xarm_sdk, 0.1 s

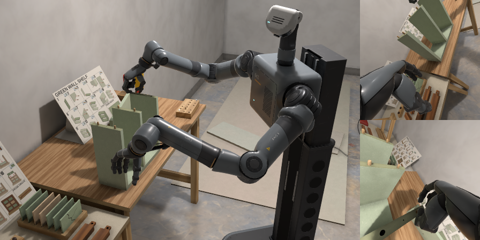R 592 -394 309, 2 -1 -100, 100 -1 2, 4, tips 17 33 104, 25 63 109, 6 44 75, -13 40 67. L 689 149 237, 19 10 -98, -37 93 3, 70, tips 17 -3 124, 27 -90 125, 6 -90 125, -16 -90 121. Base. Camera 763 1305 1092, -20 -85 -48, -97 23 -1
right.set_servo_cartesian([592.4, -393.6, 309.5, 179.0, 0.7, 89.6])
right.set_gripper_position(38)
right.move_thumb(16.9, 32.6, 103.7)
right.move_index(25.4, 63.2, 109.2)
right.move_middle(5.6, 43.7, 74.6)
right.move_ring(-13.1, 40.4, 66.7)
left.set_servo_cartesian([688.9, 148.8, 237.3, 178.4, 12.2, -158.6])
left.set_gripper_position(620)
left.move_thumb(16.7, -3.5, 123.7)
left.move_index(27.5, -89.8, 125.1)
left.move_middle(5.6, -90.2, 124.9)
left.move_ring(-16.5, -90.1, 120.9)
base.move(0.0, 0.0, 0.0)

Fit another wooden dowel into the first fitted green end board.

right.set_servo_cartesian([595.1, -394.5, 285.4, 180.0, 0.3, 89.8])
right.set_gripper_position(100)
right.move_thumb(19.0, 25.1, 112.7)
right.move_index(25.6, 63.2, 109.1)
right.move_middle(5.6, 44.1, 73.8)
right.move_ring(-13.3, 40.3, 65.9)
left.set_servo_cartesian([693.7, 146.4, 234.4, 178.2, 12.0, -158.7])
left.set_gripper_position(619)
left.move_thumb(17.4, -3.2, 123.8)
left.move_index(27.7, -89.6, 125.1)
left.move_middle(5.6, -90.9, 124.9)
left.move_ring(-16.7, -89.9, 120.7)
